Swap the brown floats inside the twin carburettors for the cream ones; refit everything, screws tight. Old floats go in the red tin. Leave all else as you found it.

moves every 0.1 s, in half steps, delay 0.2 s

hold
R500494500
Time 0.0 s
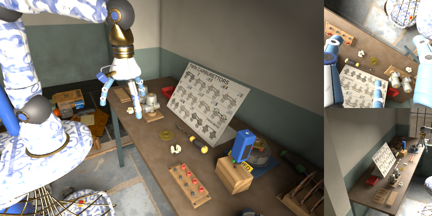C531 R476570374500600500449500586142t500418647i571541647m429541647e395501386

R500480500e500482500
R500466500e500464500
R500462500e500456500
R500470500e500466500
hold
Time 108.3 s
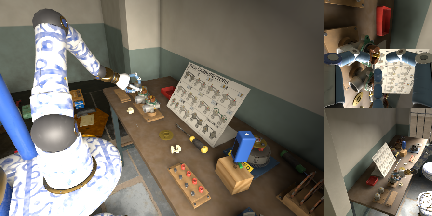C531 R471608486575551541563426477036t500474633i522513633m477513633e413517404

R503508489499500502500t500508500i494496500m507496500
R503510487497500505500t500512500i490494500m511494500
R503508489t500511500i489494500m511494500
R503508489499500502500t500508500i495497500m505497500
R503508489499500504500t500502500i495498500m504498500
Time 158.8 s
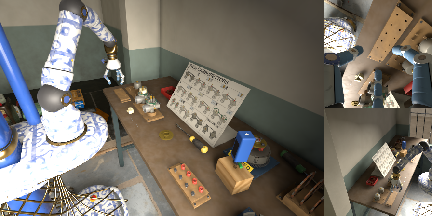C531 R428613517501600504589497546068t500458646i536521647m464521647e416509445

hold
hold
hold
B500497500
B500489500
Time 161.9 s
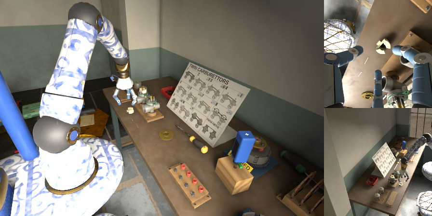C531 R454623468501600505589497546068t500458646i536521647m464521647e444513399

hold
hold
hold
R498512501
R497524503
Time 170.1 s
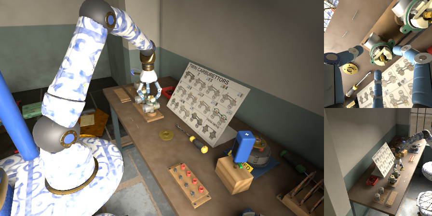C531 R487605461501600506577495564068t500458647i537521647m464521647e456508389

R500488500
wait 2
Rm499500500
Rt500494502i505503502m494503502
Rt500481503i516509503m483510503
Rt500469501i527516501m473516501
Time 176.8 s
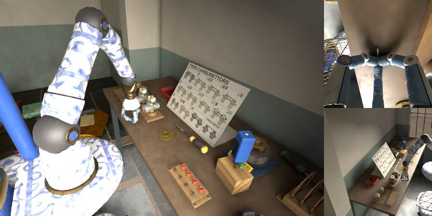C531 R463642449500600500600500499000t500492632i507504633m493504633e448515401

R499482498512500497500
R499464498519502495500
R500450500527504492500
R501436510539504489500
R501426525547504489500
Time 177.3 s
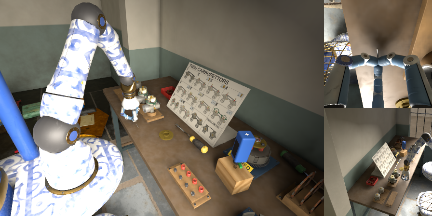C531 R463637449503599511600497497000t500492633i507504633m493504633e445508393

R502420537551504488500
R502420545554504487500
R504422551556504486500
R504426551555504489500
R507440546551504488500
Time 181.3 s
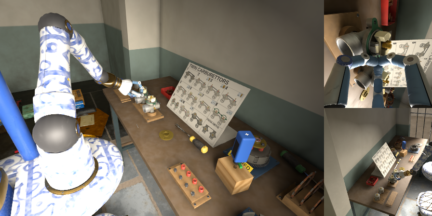C531 R476615479578553533562427471000t500492633i507504633m493504633e415519406

Rt500503498m504497497
Rt500501499i498499499m502499499
Rt500499500i501501500m499500500
Rt500493500i505504500m494503500
Rt500492500i507504500m493504500
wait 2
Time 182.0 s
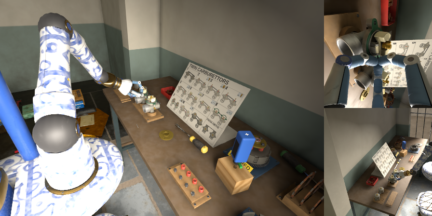C531 R476615479578553533562427471007t500488633i510506633m491505632e415519406

hold
Rt500498501i501501500
R505500495494496502500
R509500487488488501500
R516498481482480501500
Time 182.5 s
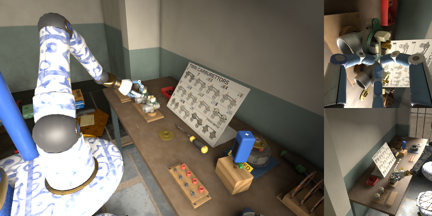C531 R476614479578553533562427472015t500485632i514508632m486508633e416519405

R520492482475474501500
R519488493477474500500t500501500
R516486504481478499500
R506490513487486499500
R495496518
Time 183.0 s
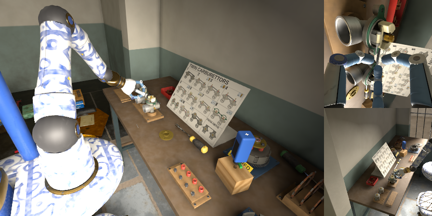C531 R480613476571560537565424499017t500484633i514508632m486508633e422513401

R491500519
R490500517
R494498510
hold
R498496494
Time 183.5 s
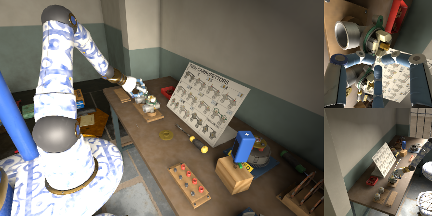C531 R478612481569562537565424504016t500484633i514508632m486508633e422514402

R494490487
R490486480
R487484477
R491486484
hold
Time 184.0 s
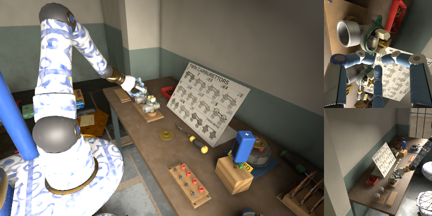C531 R477610478569562538565424504016t500484633i514508632m486508633e422511398

hold
R495496495506496507500
R487492489514490515500
R479486483523484525500
R476484480528480532500
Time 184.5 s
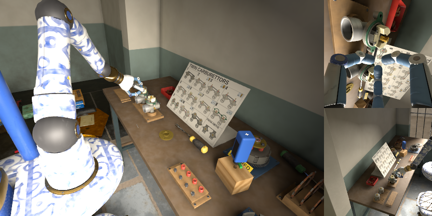C531 R475608476566563541568426503016t500484633i514508632m486508633e422508394

R475484476531480535500
R478482475532478535500e580468436
R484480471532478535500e588474436
R492480465529480536500
R496498455501490535500
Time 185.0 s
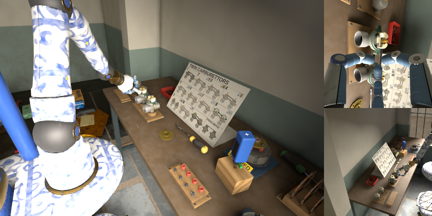C531 R468604471537562569586449500016t500484633i514508632m486508633e437499378

R504516447470504533500
R512528440452512528500
R517536435447512527500
R517540433447514527500
R519540433446516523500
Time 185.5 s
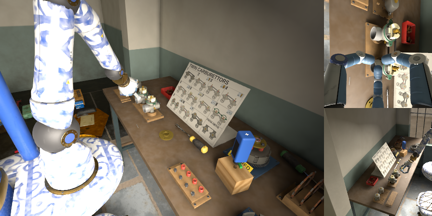C531 R468607456517580557597477504016t500484633i514508632m486508633e442496368

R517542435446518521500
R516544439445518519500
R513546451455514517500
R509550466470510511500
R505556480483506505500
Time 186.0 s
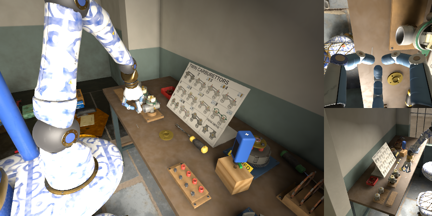C531 R472620437503599511600497495016t500484633i514508632m486508633e447500378

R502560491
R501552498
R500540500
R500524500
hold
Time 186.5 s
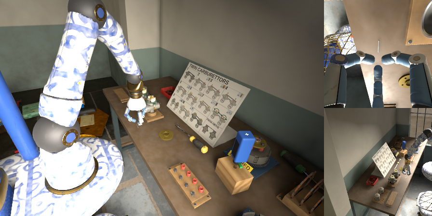C531 R473634433500600500600500491016t500484633i514508632m486508633e452507388

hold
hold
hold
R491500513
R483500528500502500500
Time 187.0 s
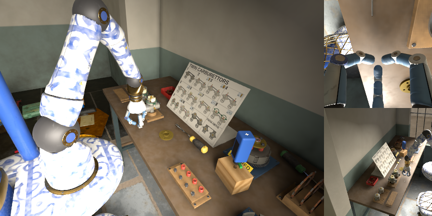C531 R473636433500600500600500491016t500484633i514508632m486508633e452507389

R475500538500504500500
R473500545500504500500
R471500545500504500500e491514521
R471500543500504500500
R477500536500504500500
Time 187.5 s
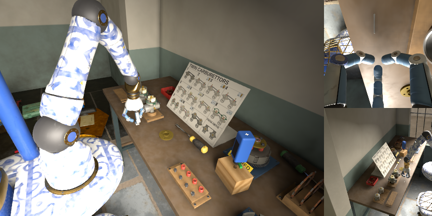C531 R467637442500600500599500489016t500484633i514508632m486508633e449510394

R484500525
R493500512
hold
R500498500
hold
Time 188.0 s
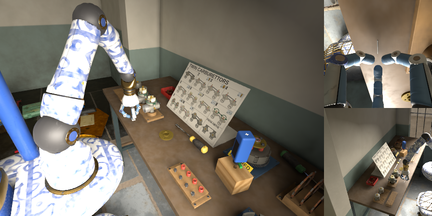C531 R463637449500600500599500487016t500484633i514508632m486508633e448512397

R500500500
R499510502
R495518505
R496518507
R499516504
R500516500
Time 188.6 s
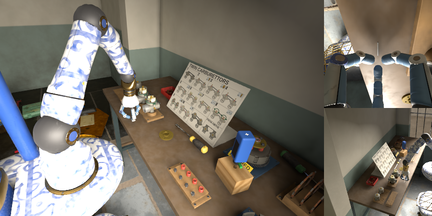C531 R462639450500600500599500487016t500484633i514508632m486508633e448514400

R499514498
hold
R500502500
hold
hold
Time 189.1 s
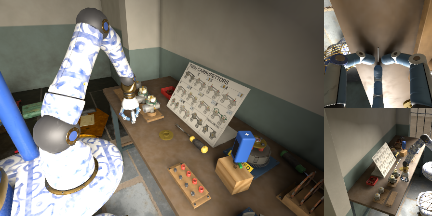C531 R462642450500600500599500487016t500484632i514508632m486508632e448515401

Rt500505500i496498500m504497500
hold
Ri496498500m504497500
Rt500504500i496498500m504498500
Rt500504500i496498500m504498500
Rt500504500i496498500m504498500
Rt500504500i496497500m504498500
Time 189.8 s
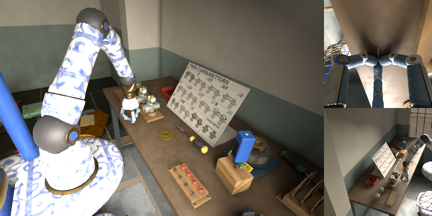C531 R462642450500600500599500487002t500492632i508505632m492504632e448515401

Ri496497500m504498500
Rt500502499i498498498m503498498
Rt500503497i496497496m505497496
R500500500504500499500t500505497i495497496m506496496
R499488498508500498500
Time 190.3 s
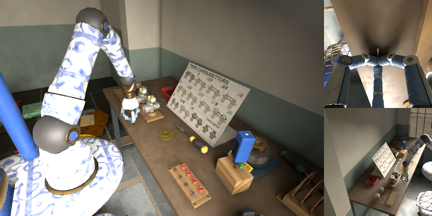C531 R462642450500600500599500487000t500493633i507504633m493504633e448515401

R499472498515500496500
R499456498525500493500
R501442504533498491500
R502430516542498488500
R504424528550500486500
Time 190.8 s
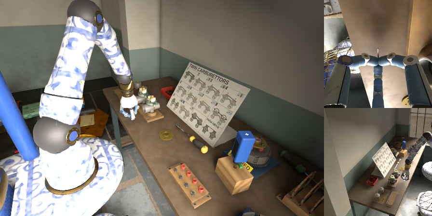C531 R462633451505598518599497487000t500493633i507505633m493504634e445507391

R506422538554500485500
R508420543554498485500
R509420545553498483500
R511430539551500482500
R515444523545502481500
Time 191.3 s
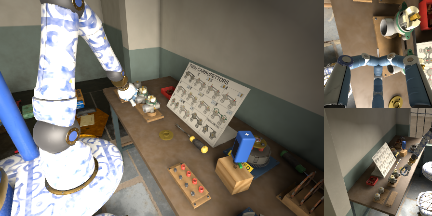C531 R464611462517576562598490485000t500493633i507505633m493504634e439498375

R521460500525506477500
R527480476495514468500
R529498461476522465500
R532510452469524463500
R537522448466524462500
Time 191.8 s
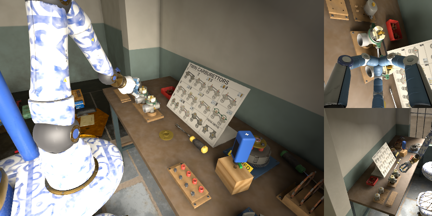C531 R471601461541561568591467475000t500493633i507505633m493504634e432497372

R545532452464526460500
R548536464466526462500
R545536477472522466500
R539534489480516474500
R533530499489510484500
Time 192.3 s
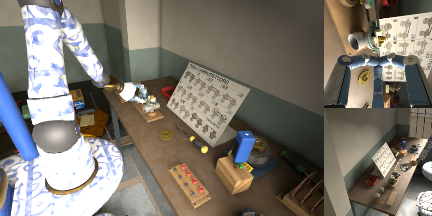C531 R484608449573557538567431473000t500493633i507505633m493504634e423503385

R528526503
R524524506
R519516507500500500500e498516523
R509508504
hold
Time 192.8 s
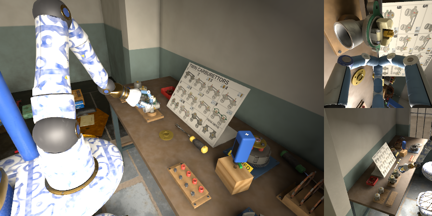C531 R492615449579553531561425473000t500493633i507505633m493504634e422509396

hold
hold
R499498502
R497496505
R498496507
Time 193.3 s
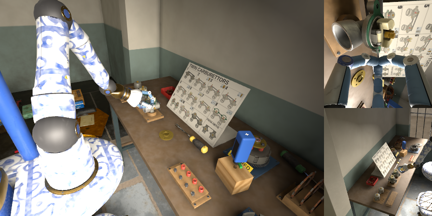C531 R492615449579553532561425473000t500493633i507505633m493504634e421510396

R497498505
R499500502
R499500504
R497500505
R495500505
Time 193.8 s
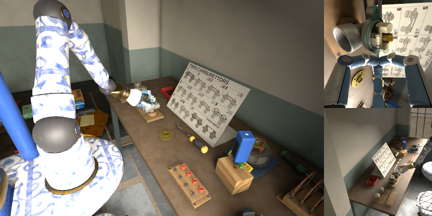C531 R491614451579553532561425473000t500493633i507505633m493504634e421510397

R496500507
R496500509
R494500510
R494498508
R497498505
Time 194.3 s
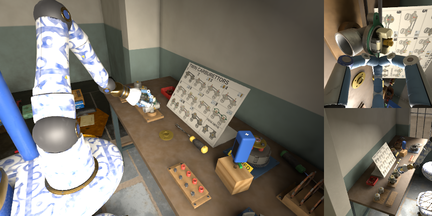C531 R490615453579553531561425473000t500493633i507505633m493504634e420510397

R499500504
hold
hold
Rt500503498i496497497m505497497
Rt500501499i498498499m502499499
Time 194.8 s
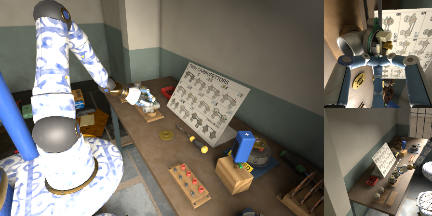C531 R490615454579553532561425473000t500493633i507505633m494504634e420511398

Rt500497499i502500499m498501499
Rt500492499i507503499m494503499
Rt500491500m493504499
Rt500493500i506503500
Rt500495501i504502501
R500500500t500496501i503502501
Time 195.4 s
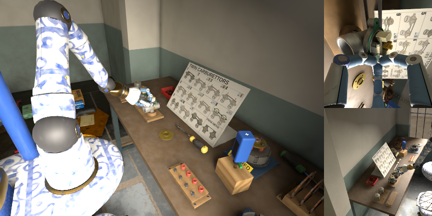C531 R490615454579553532561425473012t500486632i512507632m488507633e420511398

hold
R504502493494492502500t500496502
R510500485486486502500
R518496483480478502500
R521490486478474502500t500501500i500500501
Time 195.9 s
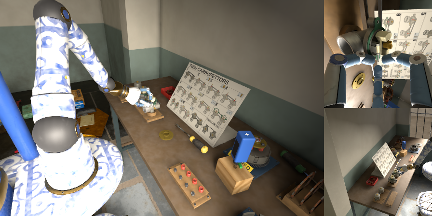C531 R490615453577555533562425478018t500483632i515509632m486508633e421509396

R517486495480476502500t500502499i499499500
R512486507486480502500
R502492516
R493498521498498501500t500501500
R489500520
